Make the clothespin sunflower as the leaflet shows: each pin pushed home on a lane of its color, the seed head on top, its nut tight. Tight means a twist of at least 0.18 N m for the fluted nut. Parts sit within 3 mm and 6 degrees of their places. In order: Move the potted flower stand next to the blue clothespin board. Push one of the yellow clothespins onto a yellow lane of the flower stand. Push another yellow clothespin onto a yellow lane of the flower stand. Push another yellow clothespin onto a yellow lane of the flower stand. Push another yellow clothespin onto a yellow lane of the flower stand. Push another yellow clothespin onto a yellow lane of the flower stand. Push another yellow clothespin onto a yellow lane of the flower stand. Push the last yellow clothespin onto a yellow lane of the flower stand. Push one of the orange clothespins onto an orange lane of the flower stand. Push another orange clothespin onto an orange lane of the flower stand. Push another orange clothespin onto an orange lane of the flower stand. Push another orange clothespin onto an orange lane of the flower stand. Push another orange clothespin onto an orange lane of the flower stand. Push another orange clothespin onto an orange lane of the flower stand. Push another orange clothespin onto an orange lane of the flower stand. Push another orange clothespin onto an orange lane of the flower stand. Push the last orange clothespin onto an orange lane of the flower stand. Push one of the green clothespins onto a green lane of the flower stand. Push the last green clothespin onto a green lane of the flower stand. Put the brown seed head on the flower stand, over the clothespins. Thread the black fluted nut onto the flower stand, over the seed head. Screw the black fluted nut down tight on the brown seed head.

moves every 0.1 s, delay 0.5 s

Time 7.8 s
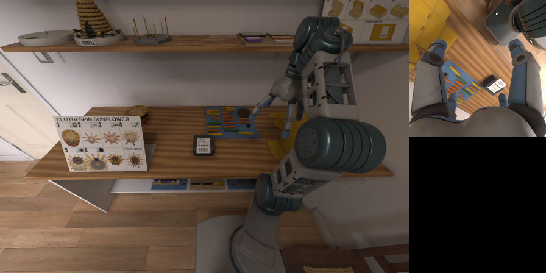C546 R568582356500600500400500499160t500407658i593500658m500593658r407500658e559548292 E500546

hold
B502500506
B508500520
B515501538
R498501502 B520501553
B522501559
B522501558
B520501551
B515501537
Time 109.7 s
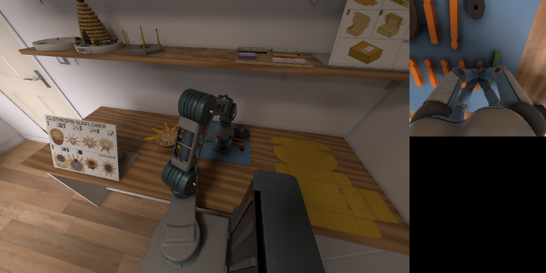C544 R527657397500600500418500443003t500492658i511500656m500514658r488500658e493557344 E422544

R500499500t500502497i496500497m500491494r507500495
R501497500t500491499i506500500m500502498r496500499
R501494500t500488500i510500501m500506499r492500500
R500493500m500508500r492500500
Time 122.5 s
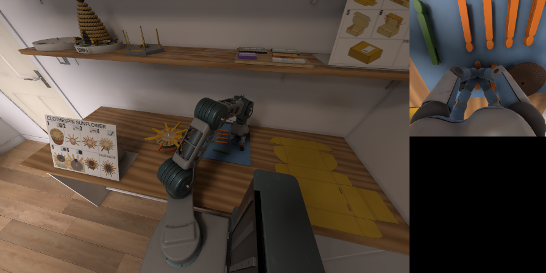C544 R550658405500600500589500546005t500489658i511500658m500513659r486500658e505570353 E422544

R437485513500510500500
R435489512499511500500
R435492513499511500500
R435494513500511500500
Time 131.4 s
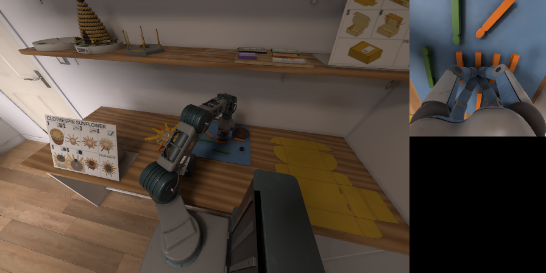C544 R531658416500600500581500558004t500487658i514500658m500511658r489500657e490579358 E422544

R455474509499476500500
R443483512499471500500
R439489513500470501500
R438493512499470501500
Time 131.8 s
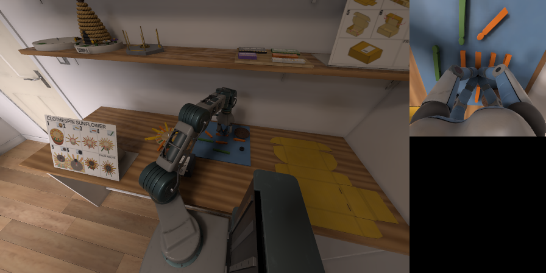C544 R529647417500600500578500563004t500487658i514500658m500511658r489500657e489577357 E422544

R438495513499470501500
R437497513500470501500
R439498512500472501500
R446501510500479500500
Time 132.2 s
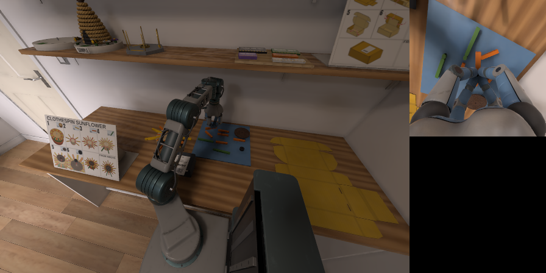C544 R509637421500600500550500587004t500487658i514500658m500511658r489500657e479572356 E422544

R457506509500487500500
R474512506
R488516503
R496511500500500501500
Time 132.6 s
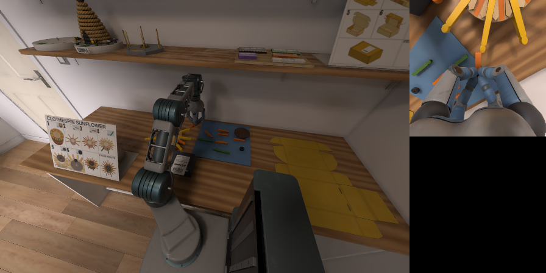C544 R482635427499600499507501600004t500487658i514500658m500511658r489500657e467571357 E422544

hold
R501500500
R500500500
Rt500514493i481500490m500483490r515500492
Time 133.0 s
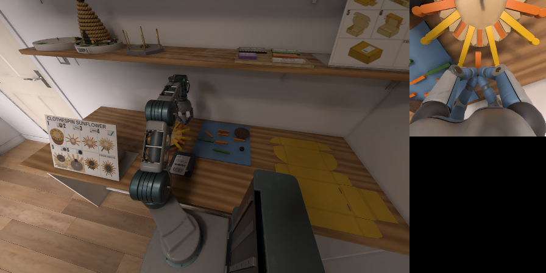C544 R466638430500600499490501600004t500487658i514500658m500511658r489500657e458573359 E422544

R499500499t500512494i483500491m500486492r512500493
R499500498501499500500t500511495i485500493m500488493r510500494
R497500496t500510495i487500493m500489494r509500495
R495500494t500509496i488500494m500490495r508500496
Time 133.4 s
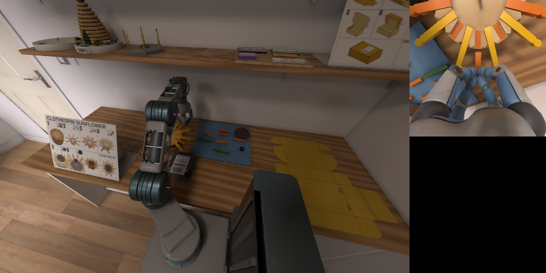C544 R465640430499600499490501599004t500487658i514500658m500511658r489500657e458573359 E422544

R494500492t500508496i489500494m500491495r507500496
R493500490i489500495m500492496r506500497
R491499489500500499500i490500495
R491500490
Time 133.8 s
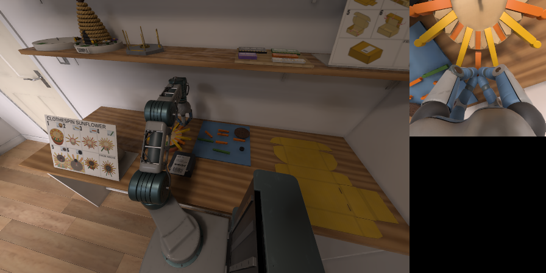C544 R465640429499600500489500599004t500487658i514500658m500511658r489500657e458573358 E422544

R492500491m500493496
R494500492r505500497
R496500495
R497500497t500507497i491500496e496503498
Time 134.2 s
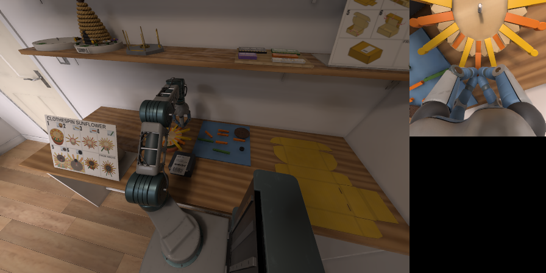C544 R462640426499600500489500599004t500487658i514500658m500511658r489500657e455571355 E422544

hold
Rr505500498
hold
hold
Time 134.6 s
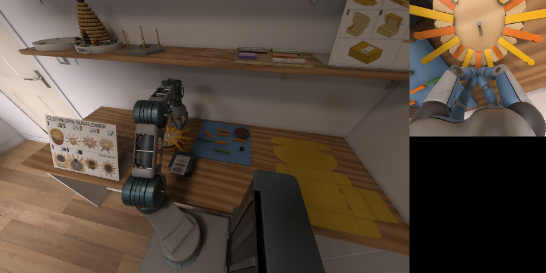C544 R459640422499600500489500599004t500487658i514500658m500511658r489500657e452569351 E422544

R500499500t500505497i493500496m500495497r504500498
R500497500t500499498i499500497m500502498r497500499
R502491499t500492499i507500499m500510500r490500501
R508485498500501500500t500489499i509500499m500512500r488500500
R523488495500505500500r490500501
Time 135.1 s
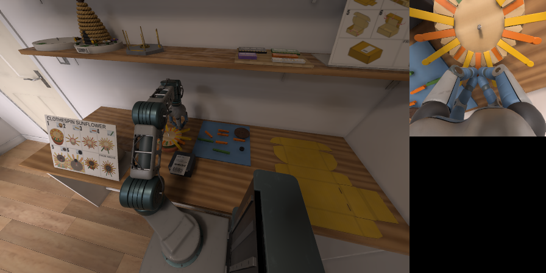C544 R458640422499600500489500599004t500487659i514500659m500511658r489500657e451569350 E422544

R538494493500511500500t500495500
R551501489500520500500
R558506488500527500500
R559510488500531500500
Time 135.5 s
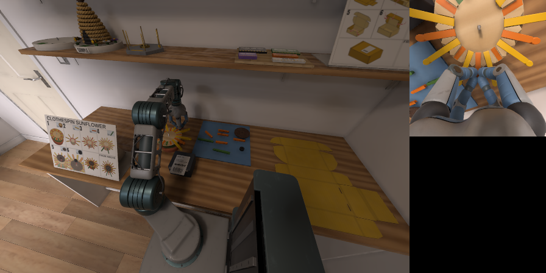C544 R459639421500600500489500599008t500486657i514500657m500513657r486500657e452569350 E422544

R559512487499531500500
R558514487499531499500
R558516488500531499500
R556517488501530499500
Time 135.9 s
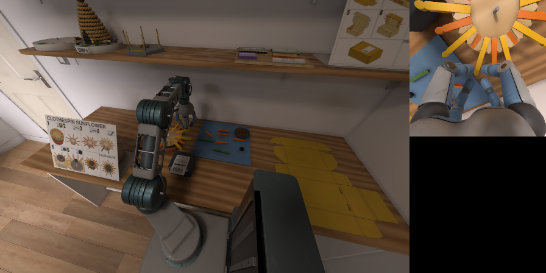C544 R474636419500600500506500600027t500476657i523500657m500523657r477500657e458567348 E422544

R555518488501528499500
R548516489500521499500
R539515491500513500500
R524515495
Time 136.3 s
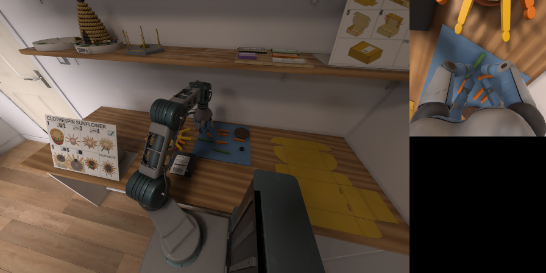C544 R499641413500600499550501586028t500476657i523500657m500523657r476500657e469567348 E422544

R511516498e507510503
R503510499500500499500
hold
R500500500
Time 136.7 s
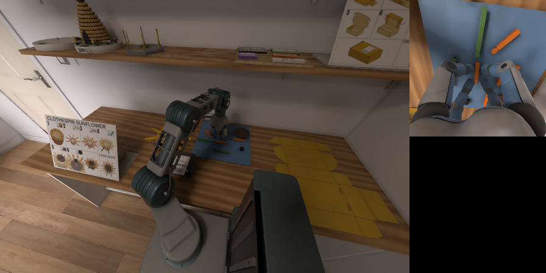C544 R522648408500600500580500560028t500476657i523500657m500523657r476500657e481571350 E422544

hold
R500501501t500504500i496500500m500495500r505500500
R500507500
R501512500500501501500t500505500i496500500r505500500
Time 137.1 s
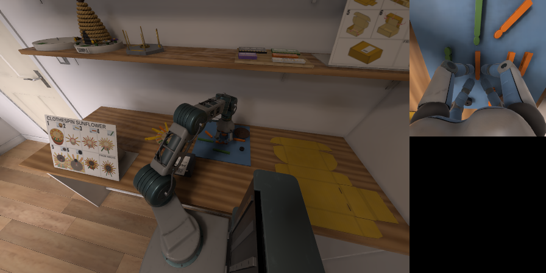C544 R529654407500600500583500556028t500476657i523500657m500523657r476500657e486574351 E422544

R500511500t500505500i496500500m500495500r505500500
R501505500t500505500i496500500m500495500r505500500
Rt500505500i496500500m500495500r505500500
R499500500t500505500i496500500m500495500r505500500
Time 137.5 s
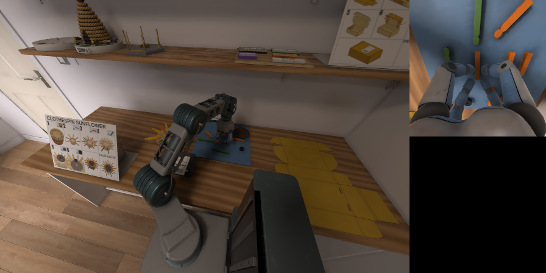C544 R529655407501600500583499556024t500478657i522500657m500521657r478500658e486574351 E422544

Rt500505500i496500500m500495500r505500500
Rt500505500i495500500m500495500r505500500
Rt500499500i501500500m500495500r506500500
Rt500499499i500500499m500494499r507500499
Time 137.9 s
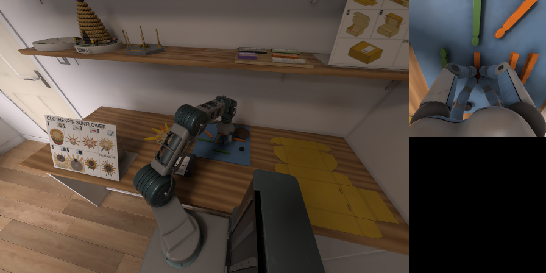C544 R529658407500600500583500555012t500484657i517500657m500516657r484500658e487575352 E422544

Rt500505498i495500498m500495497r506500497
Rt500510496i488500495m500488493r512500493
Rt500514493i481500490m500482488r518500488
R500502500t500515492i480500489m500480488r520500488
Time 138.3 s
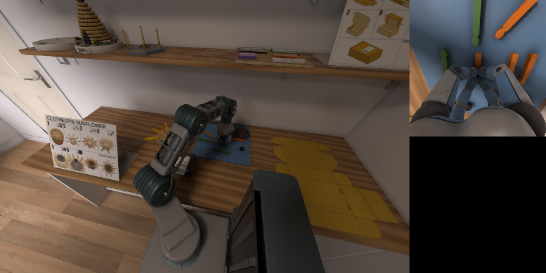C544 R529658407500600500583500555005t500487659i514500658m500512658r488500658e486575352 E422544

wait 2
R499491500
R497479501500498500500
R486466505500490500500t500511495i485500493m500486492r514500492
R472461510500481500500
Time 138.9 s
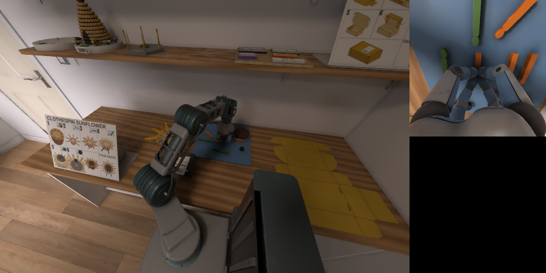C544 R529658407500600500583500555005t500487658i514500658m500511658r489500658e486575352 E422544

R458466515499469500500t500512494i484500492m500485491r515500491
R450475518499460500500t500513493i482500490m500483490r517500490
R446483520499456500500t500514492i481500489m500481489r519500489
R444488520500455500500t500515492i480500488m500480488r520500488
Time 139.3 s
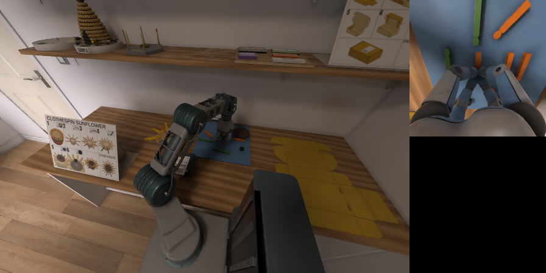C544 R528652407500600500582500558005t500487658i514500658m500511658r489500658e486574351 E422544

R443492520500455500500
R444494520499455501500
R444496521499455501500
R444497521500456501500
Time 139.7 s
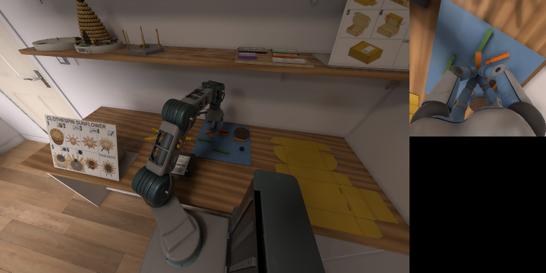C544 R510639414500600500544500590005t500488659i514500658m500511658r489500658e477569351 E422544

R442497521500460501500
R442496521500466501500
R444497520500479500500e479517518
R448498518500492500500
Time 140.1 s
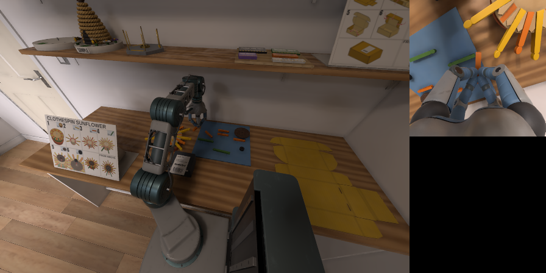C544 R485635423500600499478501598004t500488659i514500658m500511658r489500658e466568353 E422544

R457503515500498500500
R472509511
R485515507
R493517503t500513493i482500490m500483490r517500490e485515503
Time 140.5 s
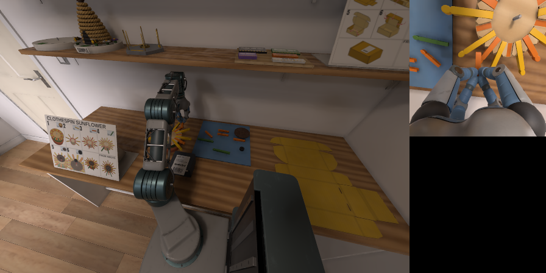C544 R460634432500600498430501572004t500488659i514500658m500511658r489500658e458572360 E422544

R499511501t500511494i485500492m500486492r514500492
R500504500t500512494i484500491m500485491r515500491
Rt500511494i485500492m500486492r514500492
hold
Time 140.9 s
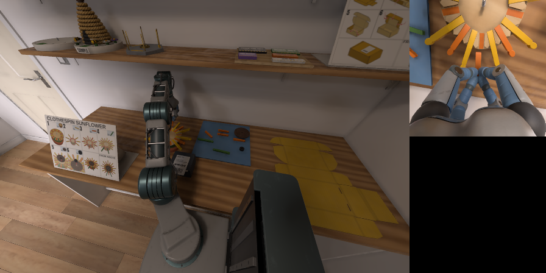C544 R444636437500600498427502569004t500488659i514500658m500511658r489500658e451579367 E422544

Rt500510495i486500493m500487493r513500493
R501500499t500509496i489500494m500489494r511500494
R502500498t500508496i490500495m500491495r509500495
R501499495t500507496i491500495r508500495
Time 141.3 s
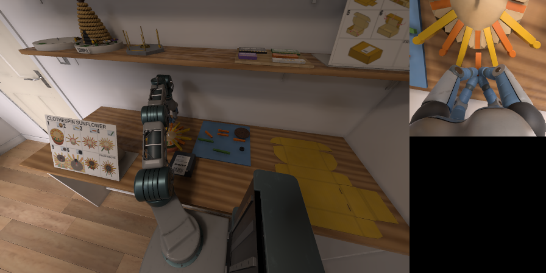C544 R443640438500600498428501569004t500488659i514500658m500511658r489500658e447584368 E422544

R500500492t500507497i492500496m500492496r508500496
R500500489t500506497m500493496r507500496
R500500487i493500496
R500500486m500494497r506500497
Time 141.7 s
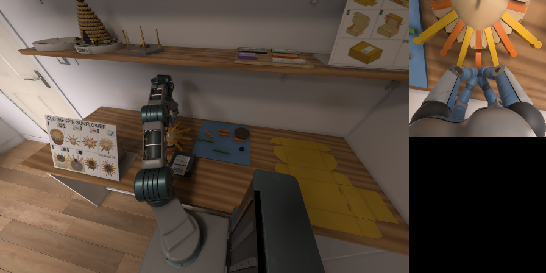C544 R443640438500600498428501569005t500488659i514500658m500511658r489500658e447583367 E422544

R500500486
R500500488m500493497r507500497
R500500489i492500496r507500496
R500500492t500507497m500492496r508500496
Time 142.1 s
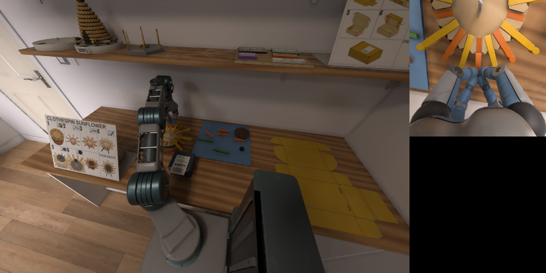C544 R444640434500600498428501569005t500487659i514500658m500511658r489500658e445583364 E422544

hold
R500499498
hold
hold
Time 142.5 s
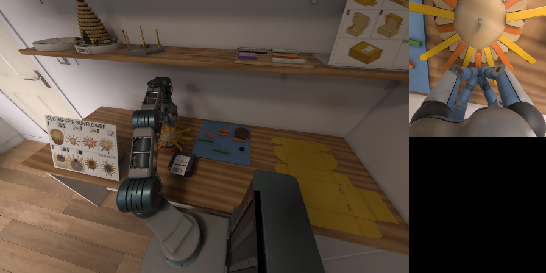C544 R443640429500600499428501569005t500487658i514500658m500511658r489500658e442583359 E422544

Rt500505497i493500497m500494497r506500497
R500497499t500499498i500500498m500501498r499500498
R503489499t500492499i507500499m500509499r491500499
R509482499500499500500t500489500i509500500m500512500r488500500
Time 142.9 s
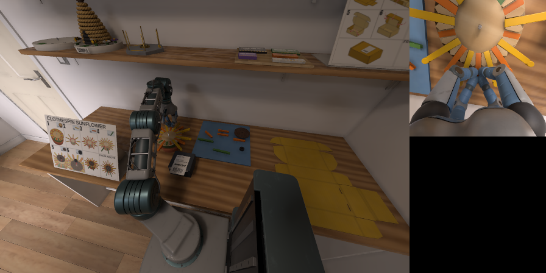C544 R444640427500600499428501569005t500488659i514500658m500511658r489500658e441583357 E422544

R526487499500496500500i509500501
R543495499500491500500t500495500
R557501499500486501500e527506502
R563505498501482501500
R564509498501480500500e535499500
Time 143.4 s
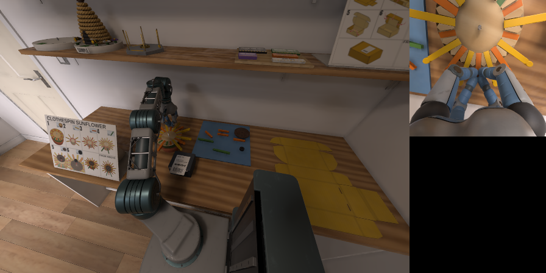C544 R444638427500600499428501569008t500486657i515500657m500513657r487500657e442581357 E422544

R564511498501480500500e537492502
R563516498501480500500
R558522498500481500500
R551525498501485500500
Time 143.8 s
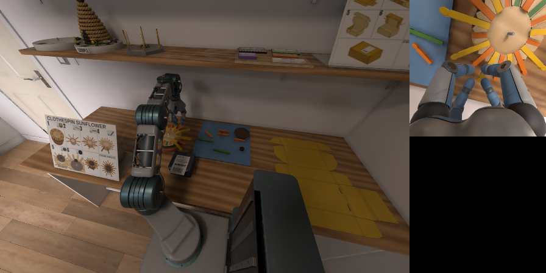C544 R461635427500600499419501559027t500477658i523500658m500523658r477500658e451577357 E422544

R542528499501490500500
R526525499500495499500
R513520500500498499500
R504511500
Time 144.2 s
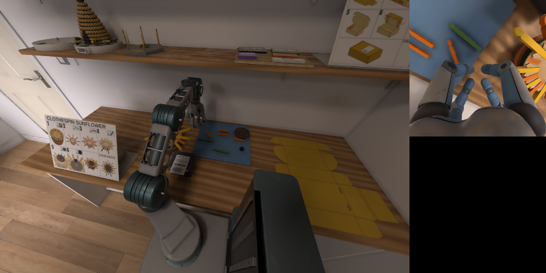C544 R488640426500600500405500532028t500476658i524500658m500523658r476500658e466577357 E422544

hold
hold
R500500500
hold
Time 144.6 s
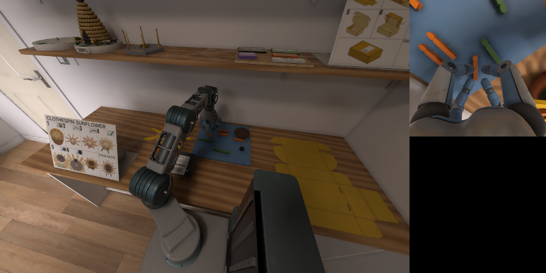C544 R506651425499600500401499516028t500476658i524500658m500523658r476500658e476581360 E422544

hold
R500507500500501500500t500505500i494500500m500494500r506500500
R500513500
R500511499t500505500m500494500r506500500
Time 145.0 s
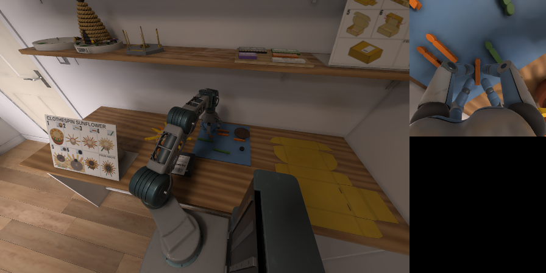C544 R507654425500600500401500515028t500476658i524500658m500523658r476500658e476582360 E422544

R500505500t500505500i494500500m500494500r506500500
R500501500t500505500i494500500m500494500r506500500
Rt500505500i494500500m500494500r506500500
Rt500505499i494500499m500494499r507500499
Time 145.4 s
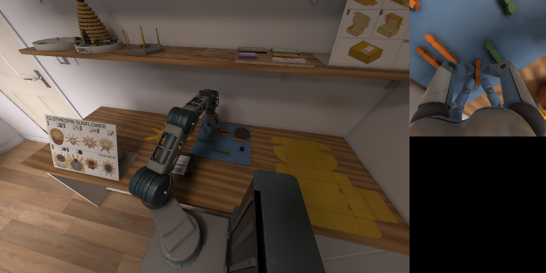C544 R507656425500600500401500516024t500479658i522500658m500521658r479500658e476583360 E422544

Rt500505500i500500499m500493499r507500499
Rt500505500m500498499r502500499
Rt500505500i502500500
Rt500503498i496500498m500493496r507500496
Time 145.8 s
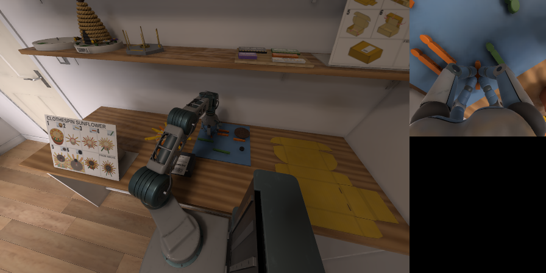C544 R507658425500600500401500516011t500485658i515500658m500515658r485500658e477584361 E422544

Rt500507496i488500495m500485493r514500493
Rt500511493i482500491m500479489r521500489
Rt500512493i481500490m500477487r523500488
hold
